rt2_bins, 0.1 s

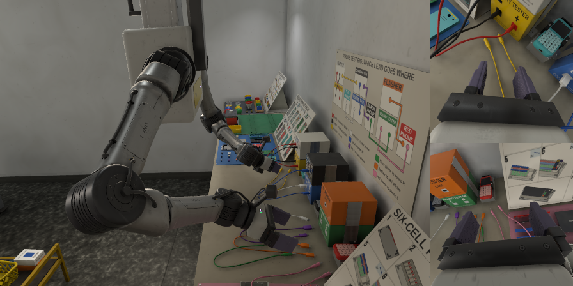R 333 -361 178, 90 0 -44, 0 -100 0, 94. L 366 222 70, 64 50 -58, 61 -79 0, 50. Base. Camera 219 -995 681, -8 93 -37, 100 6 -6

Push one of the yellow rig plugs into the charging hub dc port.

0 128 128 128 128 128 128 0 128 128 128 128 128 128 120 128 128 128
